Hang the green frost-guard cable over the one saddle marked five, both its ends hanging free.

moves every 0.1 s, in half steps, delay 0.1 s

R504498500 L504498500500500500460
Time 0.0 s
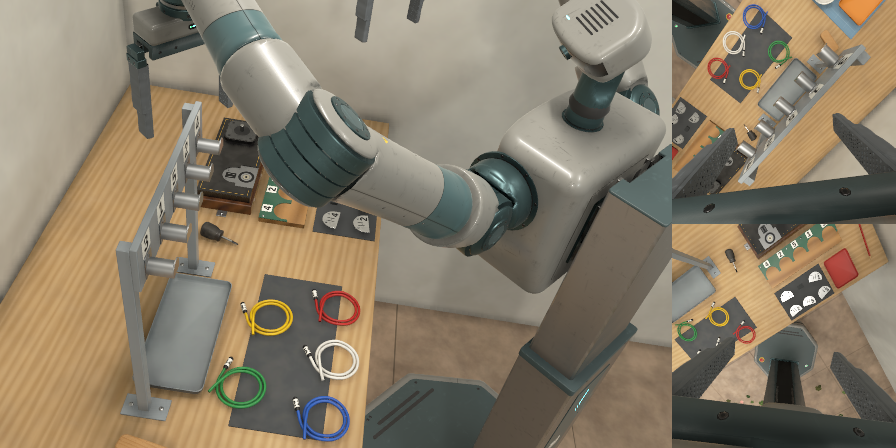C544 R546656544500600500573500568128e617604589 L467658463500600500427500432128e514614396

L510506494500502500460
L519522485500506500460
L531542471500510500460
L544562460500516500460e511544440
L555580447500520500472e518558426
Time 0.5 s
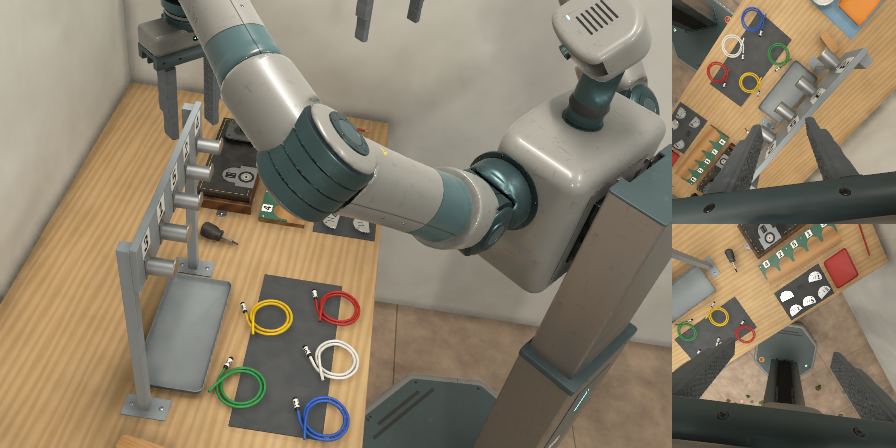C544 R546656544500600500573500568128e617604589 L470662460500600500425500434047e514617392

L564594439500522500500e532560417
L572602432500524500500e535574412
L575608431500526500500e537580411
L575612431500528500500e551568416
L573614434498528499500e556562423
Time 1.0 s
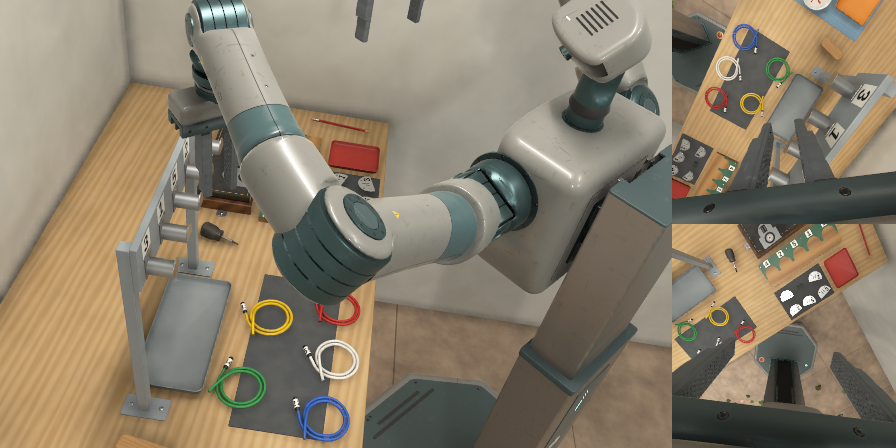C544 R546656544500600500573500568128e617605589 L482681448499600500416500447030e520630376

L572618436498530499500e561558430
L569622441498530499500
L564626447498530499500
L559630452500532500500
L552636462500534500500
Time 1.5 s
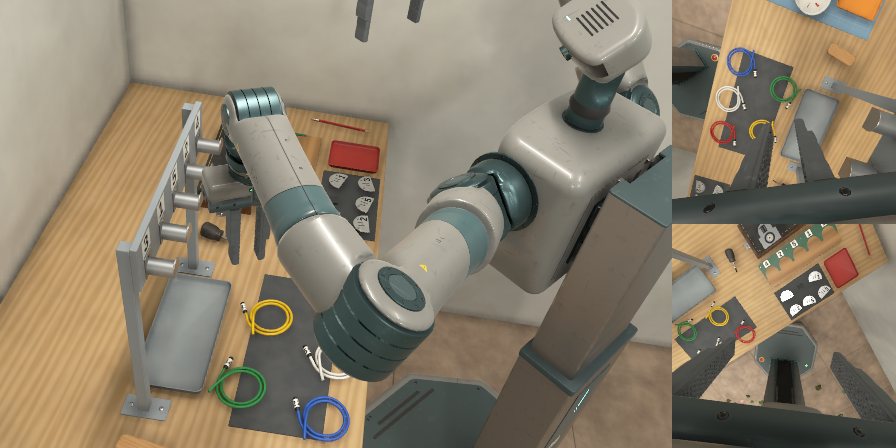C544 R546656544500600500573500568128e617605589 L494706436499600500407500464030e532641362

L545640469500534500500
L537642481500534500500
L528644490500536500500
L521646499500536500500
L517648507500536500500e446540512
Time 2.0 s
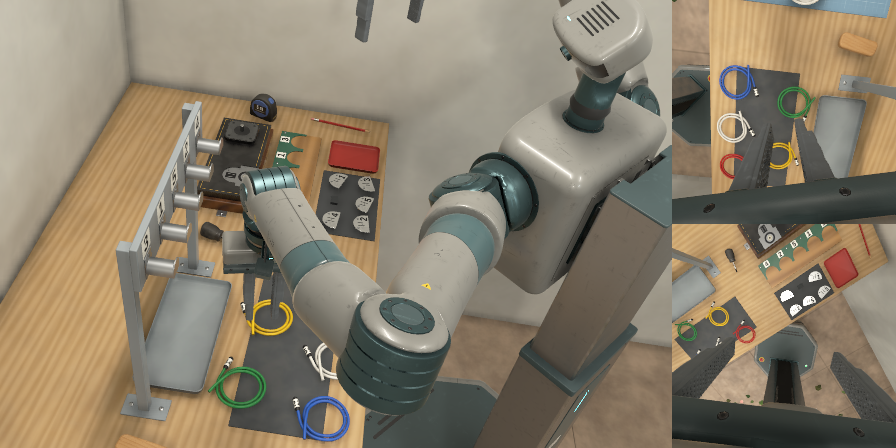C544 R546656544500600500573500568128e617605589 L501734431500600500401500487030e538647356

L513648509500534500500e434546518
L512648511499532502500e426552525
L508648511499526502500e422556529
L508646511499522502500
L505638512
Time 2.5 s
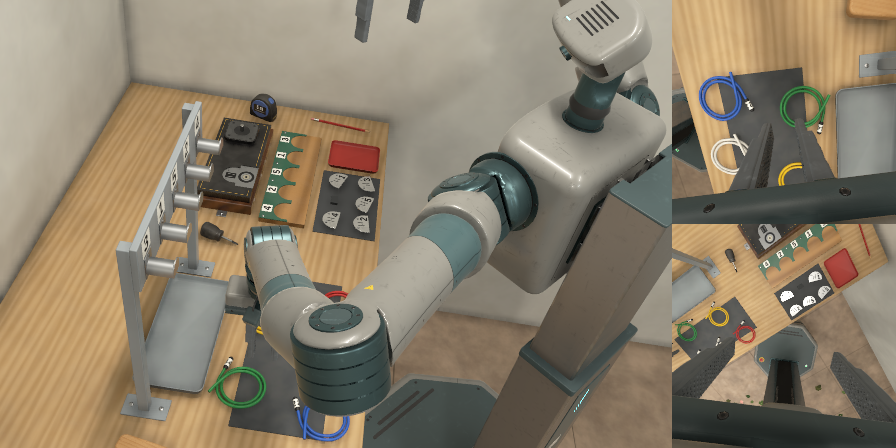C544 R546656544500600500573500568128e617605589 L502763433500600500400500508030e526656360

L504624509
L503602506
L502580505502502501500
L503554504
hold
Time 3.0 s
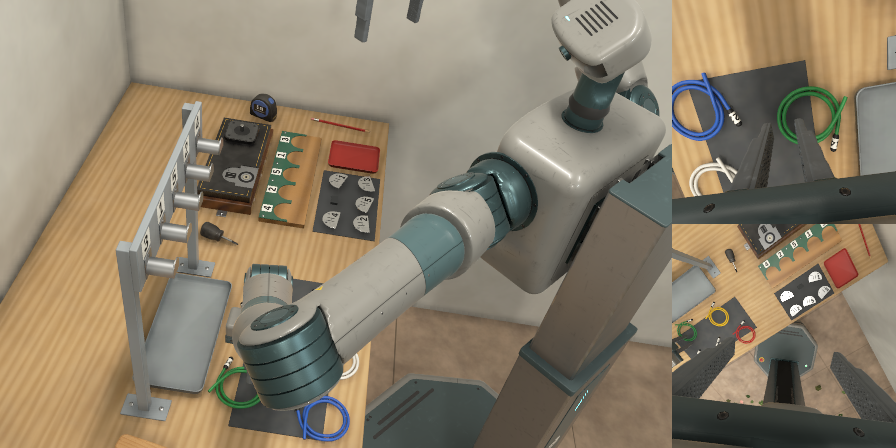C544 R546656544500600500573500568128e617605589 L503784434500600500401500513030e512666367

hold
hold
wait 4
L504496500
hold
hold
